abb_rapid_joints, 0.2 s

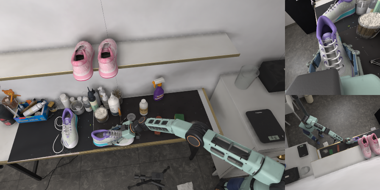R joints 1 93 7 37 76 28 -107, 857 159 54, 63 52 -58, 63 -77 -1, 83. Torso joints 438. Camera 351 435 1205, 38 -47 -80, -79 -61 -2
MoveAbsJ [1.3,92.7,7.5,36.6,76.1,27.9,-106.9], vmax, fine, tool0;
g_MoveTo 82.5;
Set_torso [437.9];

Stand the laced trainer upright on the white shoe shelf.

MoveAbsJ [3.2,83.5,9.9,48.2,77.4,25.9,-110.5], vmax, fine, tool0;
g_MoveTo 72.9;
